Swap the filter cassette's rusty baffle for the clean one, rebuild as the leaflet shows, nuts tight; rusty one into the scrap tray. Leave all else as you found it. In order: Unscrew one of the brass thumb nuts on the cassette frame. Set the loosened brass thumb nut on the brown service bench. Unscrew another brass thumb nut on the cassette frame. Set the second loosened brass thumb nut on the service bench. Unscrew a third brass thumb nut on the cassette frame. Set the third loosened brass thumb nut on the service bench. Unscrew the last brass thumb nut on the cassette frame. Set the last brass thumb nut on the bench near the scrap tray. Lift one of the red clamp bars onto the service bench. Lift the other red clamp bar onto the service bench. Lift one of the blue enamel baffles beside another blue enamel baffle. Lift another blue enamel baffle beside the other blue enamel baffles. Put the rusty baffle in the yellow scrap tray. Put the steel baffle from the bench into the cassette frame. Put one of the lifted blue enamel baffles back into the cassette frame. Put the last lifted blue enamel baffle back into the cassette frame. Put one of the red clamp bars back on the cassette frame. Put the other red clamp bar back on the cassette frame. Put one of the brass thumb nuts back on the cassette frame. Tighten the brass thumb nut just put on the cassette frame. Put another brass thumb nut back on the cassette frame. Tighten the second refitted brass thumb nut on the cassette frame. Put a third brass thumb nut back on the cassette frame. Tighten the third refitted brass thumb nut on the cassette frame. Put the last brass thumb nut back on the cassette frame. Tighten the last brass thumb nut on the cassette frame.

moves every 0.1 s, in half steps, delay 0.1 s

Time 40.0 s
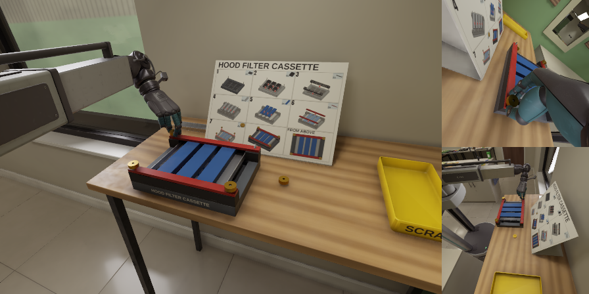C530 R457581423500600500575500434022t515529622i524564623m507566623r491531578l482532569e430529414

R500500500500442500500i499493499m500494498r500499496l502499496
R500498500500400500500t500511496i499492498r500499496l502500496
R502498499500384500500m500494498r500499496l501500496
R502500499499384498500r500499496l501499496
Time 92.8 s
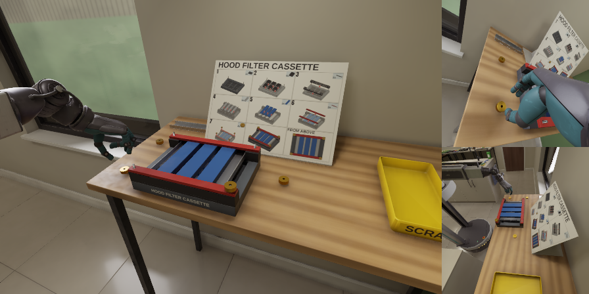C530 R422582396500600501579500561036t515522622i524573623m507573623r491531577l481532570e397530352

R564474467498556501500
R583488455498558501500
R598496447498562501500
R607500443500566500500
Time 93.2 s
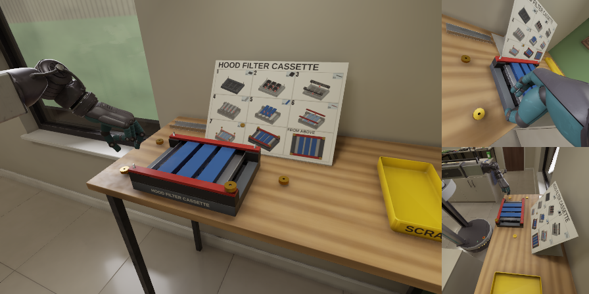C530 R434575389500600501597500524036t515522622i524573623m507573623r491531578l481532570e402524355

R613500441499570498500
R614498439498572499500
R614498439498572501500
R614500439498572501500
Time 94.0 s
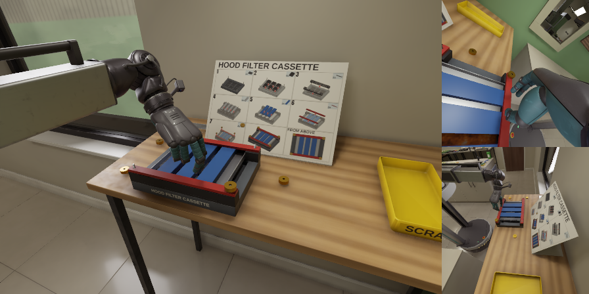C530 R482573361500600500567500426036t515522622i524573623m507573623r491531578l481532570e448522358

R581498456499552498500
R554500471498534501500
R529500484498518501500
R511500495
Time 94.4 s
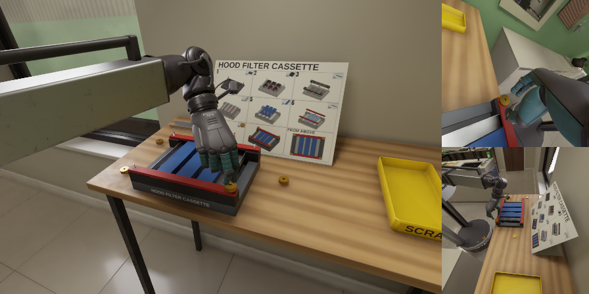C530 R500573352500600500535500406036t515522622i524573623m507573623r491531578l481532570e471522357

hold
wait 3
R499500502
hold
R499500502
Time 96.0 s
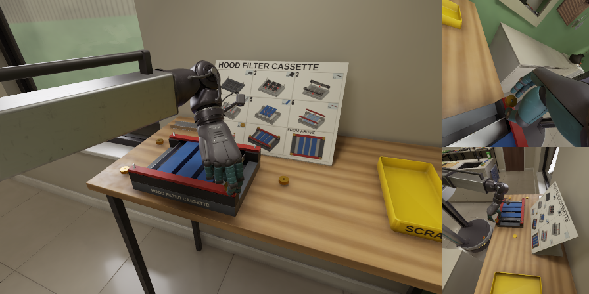C530 R501580351500600500532500405030t515525622i524571623m507570623r491531578l481532570e473528358

Ri500496500m500495500
Rt500499500m500499500
Rt501504499m500496499l501500500
Rt501509497i499496499m499495498r500499496l502499497
Rt501512496i499494499m499493497l502499496
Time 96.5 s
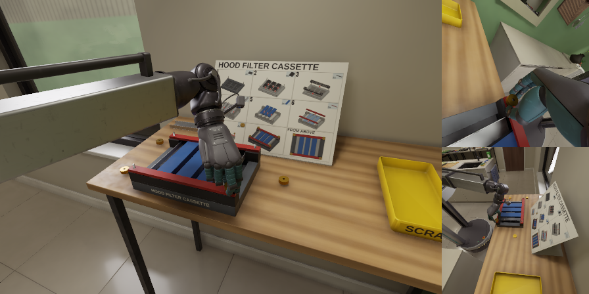C530 R501581351500600500532500405023t515529622i524566623m507566623r491531578l482532570e473529358

R500500500500492500500t501507498i499496499m500495498r500499496
R500500500500450500500r500499496l502500496
R500498500500406500500r500499496l502500496
R500498500499388498500t500507498r500499496
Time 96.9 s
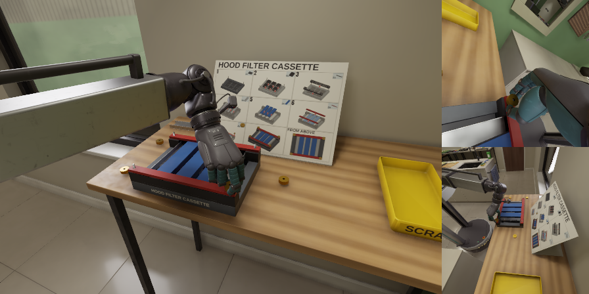C530 R501581351499600500556500417021t515529621i523566623m506565623r492530573l483531565e469529355

R501500502499384498500t500509497i500495499r500499496l501499496
R501498502499384498500t500510497m500495498r500499496l500499496
R501498502501384498500r500499496
R501500502502388499500i499495499r500499496l500500498
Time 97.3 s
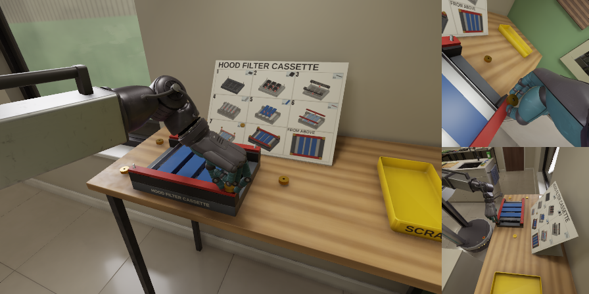C530 R501581351499600499598501480021t515529621i524566623m506565623r492529570l484530560e458529335

R501498502502390499500r500500496l500501498
R502498501502392499500
R502500501502394499500
R502500501500392500500t500510497r500501497
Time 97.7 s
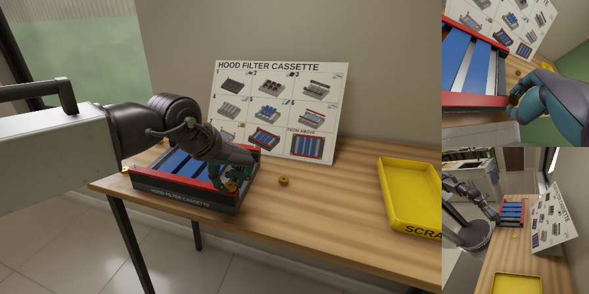C530 R501581351500600499573501568021t515530621i524566623m507565623r492528566l483531557e463529315

R503500503501388502500
R501500504501384502500
R499500504501384502500
R499500504499384504500
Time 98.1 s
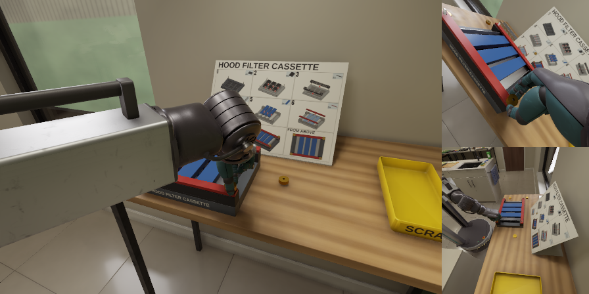C530 R502581351501600499496501600020t515530621i524566623m507564622r492529564l483531556e482529310

R499500504499384504500
R499500502499382502500
R499500502497384503500t500509497
R499500502497420503500t500504499i500498500m500498500r500500499
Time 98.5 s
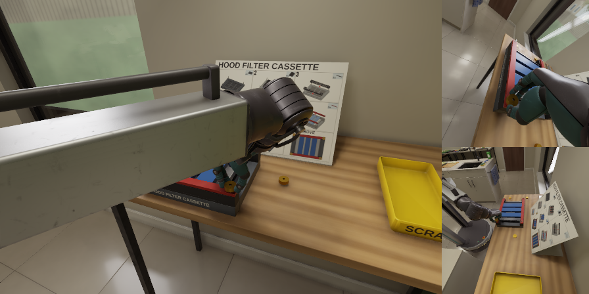C530 R502581351501600501420501559020t515530621i524566623m507564622r492529564l483531556e503529321

R499500502499468502500t500499500i500501500m500501500r500500501
R498500501499524502500r499500500
R500500500499574502500t500499500i500501500r500500499
R500500500500598500500i500501500m500501500r500500499
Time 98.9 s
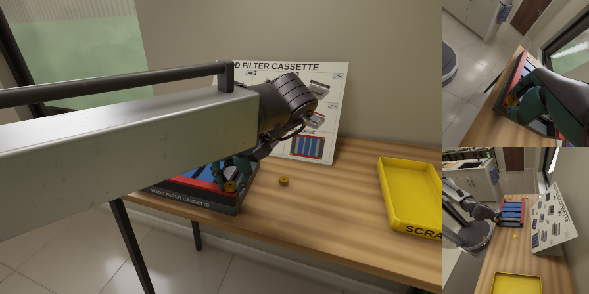C530 R502581352500600501411500546023t514528622i524567623m507565622r492529565l483531557e507529328

R500498500500604500500t501498500i500502500m500502500
R500498500500606500500t501497500i500504500m500504500
R498500499502606499500i500503500r500500501l500500501
R498500499502606499500t500498500m500503500r500501507l500500506
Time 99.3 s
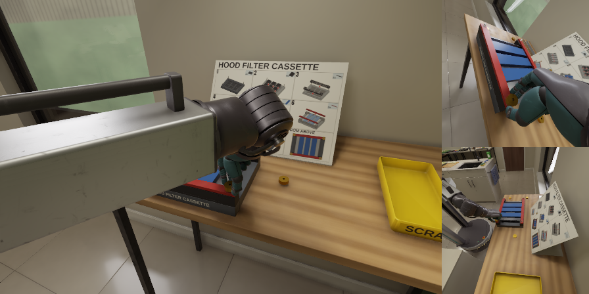C530 R502581351500600499478501597029t515526622i524570623m507568623r492529565l483531557e494529313

R498498501502606499500m500502500r499501506l500500505
R499498502501604498500t500499500l500501509
R499498502501604498500i500501500r499501503l500500504
R497498503501606498500r500501503l500500506
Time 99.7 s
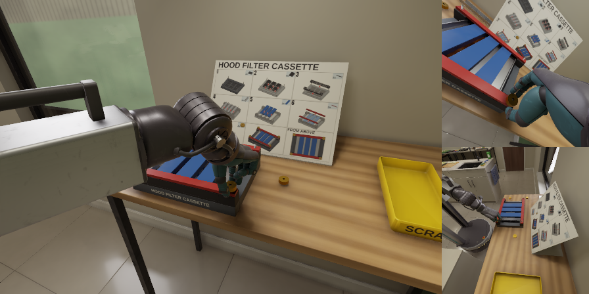C530 R502581351499600499546501589031t515525622i524571623m507571623r492530571l483531562e473529310

R497498505501606498500r500501503l500500505
R499498504501606498500r500501503
R499498504499606498500r500501503
R499498504499606498500l500501502
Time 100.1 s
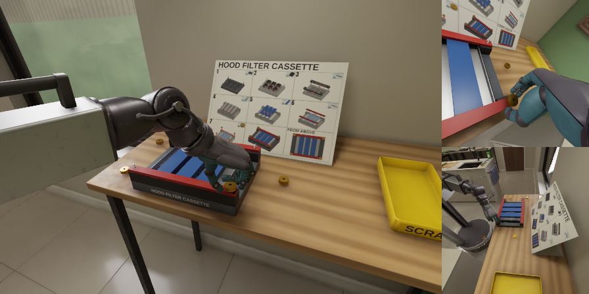C530 R501581351499600501598501519032t515524622i524572623m507571623r491531576l482531568e459529321

R501500504499606498500r500500501
R501500504498606501500
R501500504498606501500l500501501
R501500504498604501500t500503500i500497500m500496500
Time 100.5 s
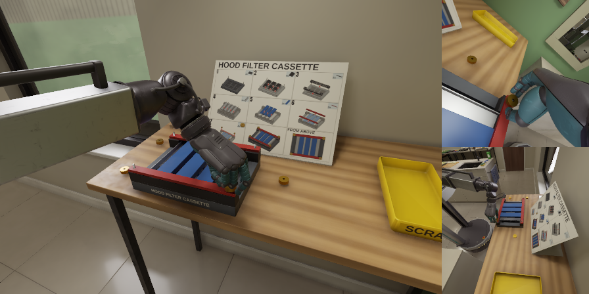C530 R501581351500600501582501443032t515524622i524572623m507571623r491532578l482532570e460529342

R501500502498606501500t500504500i500493500
R501498502498574501500i500492500m500496500
R501498502498530501500t500503500i500495500m500496500
Rt500503500i500497500m500496500
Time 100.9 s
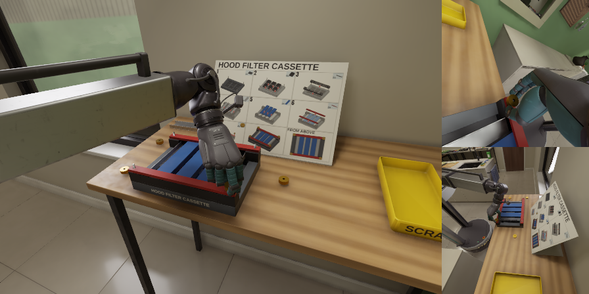C530 R501581351501600501535500406025t515527622i524566623m507567623r491532578l482532570e472529357

Rt500499500i500499500m500498500
Rt501504499i499497499r500500499
R499500502500466500500t501508498i499495499m499498499r500499496l501499497
R499500502500418500500t501507498i499496499l502499496
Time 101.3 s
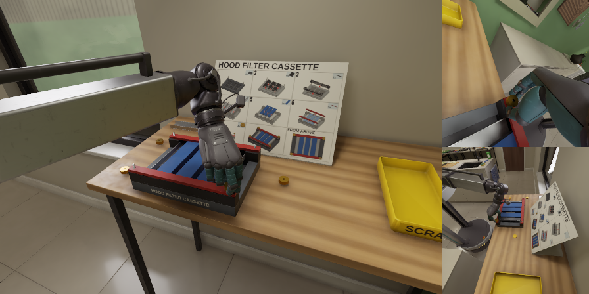C530 R501581351500600500536500407023t515528622i524565623m507565623r491532578l482532570e473529357

R500500500500392500500i499494499m500497498r500499496
R500500500499384498500t500507498r500499496l502500496
R500498500499382498500t500508498i499493499m500497499r500499496l501500496
R500498500499382498500t500510497m500496499r500499496
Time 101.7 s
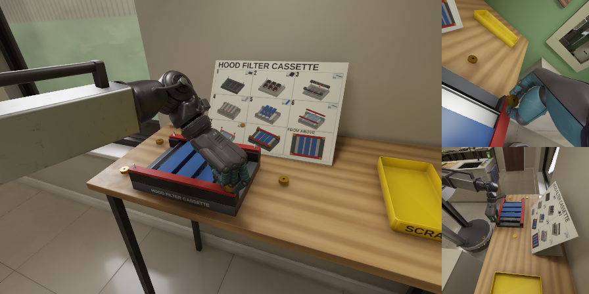C530 R501581351499600500593501462021t515529621i524565623m506565622r492530573l483531565e460529342

R500500500499386498500i499493498r500499496l501499496
R500500500501388498500t500511497i499492498m500495499r500499496l501500496
R500500500502390499500i499491498r500499496l501500496
R502500499502394499500r500499496
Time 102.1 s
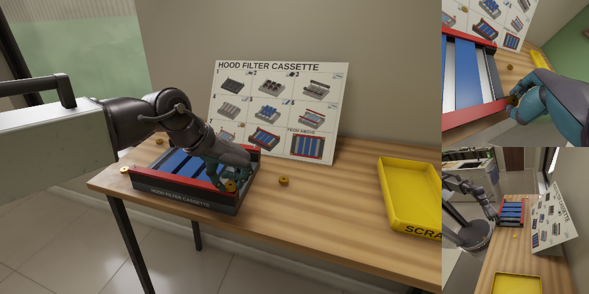C530 R501581351500600499588501547020t515530621i524565623m506565622r492529569l484531560e460529321

R502500499500394500500r500500496l500500498
R502500501500388500500
R502502501501384502500
R502502501501384502500r500500497
